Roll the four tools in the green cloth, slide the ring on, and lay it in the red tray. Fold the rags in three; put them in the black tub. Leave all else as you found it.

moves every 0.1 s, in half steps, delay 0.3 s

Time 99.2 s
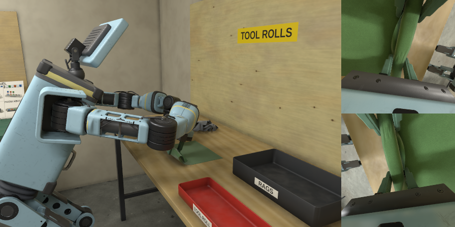C514 R498625543463593504587533537033e490576470 L488625568477593471413467463028e435579623

R493496496489502522500 L492498498491500523508
R493496496492502521500e501498523 L493498496492500521500
R493498496492500521500e501492525 L493496496492500521500
R495496497492500519500e501490523 L493496496492500521500
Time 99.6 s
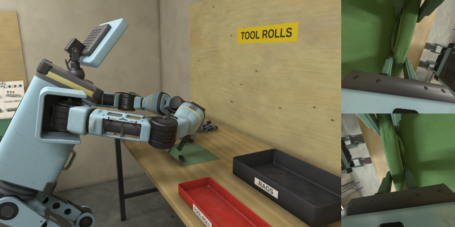C514 R496624542446584496578552534033e490577476 L487623567461584464421449466027e437580616

R494498499492500517500 L494496499492500519500
R494498499493500515500e500498520 L496498499493502515500
R496498499493500513500 L496498499496502511508
hold
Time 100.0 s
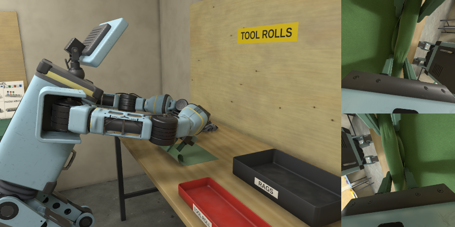C514 R495623542434575492570565530033e491576481 L485623567448575458430435470026e439579608

L498500500500500502500
hold
hold
hold
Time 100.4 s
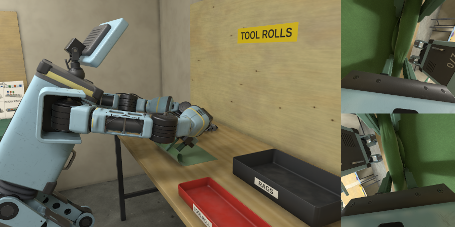C514 R494623542429569489565571528033e491576484 L485622567443570457435429472025e440578603

hold
Re500492498 L502498500
L504496503500500498517
R500498500 L504494503
R500498500 L505494505501500496518
L507490504502498492500
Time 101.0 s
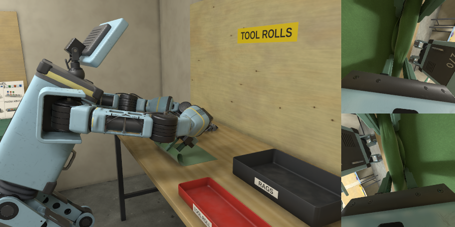C514 R494623542429570489565571528033e491575484 L485622567444570457434430472034e440578602

R500498500 L507486506505498487504
L507484506506496481500
R500498500 L507482506505496475503
R500498500 L507484506504496470500e483494570
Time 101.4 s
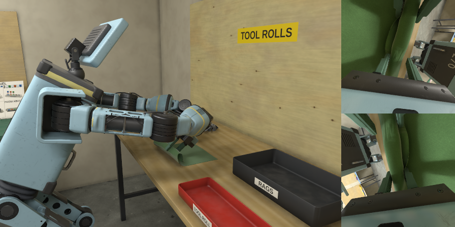C514 R494623541429570489565571527033e491575484 L486620568448574458431434470049e440577608

L507486504505496468500
L506490501507496469500
L504494499507498469500
L501498496507500469500
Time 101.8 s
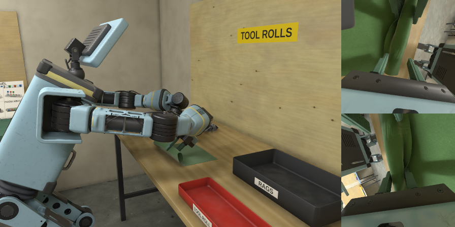C514 R494623542429570489565571527033e491575484 L488617569466585460419452466052e436576622

L499498496507500467500
L495498493507498465500
L496496491508498463500
L494496491510500463500
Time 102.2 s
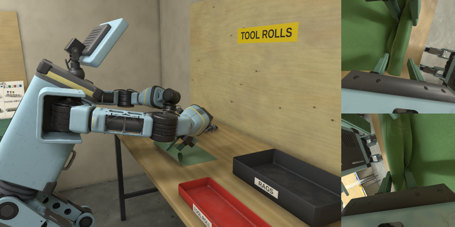C514 R494623542429570489565571527033e491575484 L488616568488593464411474463052e432577631

L494498491510500463500
L495498493509498465500e487492524
Re502494502 L497498493511498468500
L498498491510498469500
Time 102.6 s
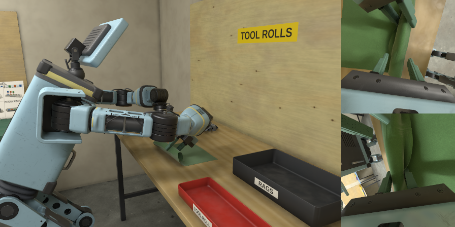C514 R494623542429570489565571527033e491575484 L487615566515594471408503461052e428577639

L498500489510500469500
L500500488513500466500
L501502486516500464500
L502502482515500466500
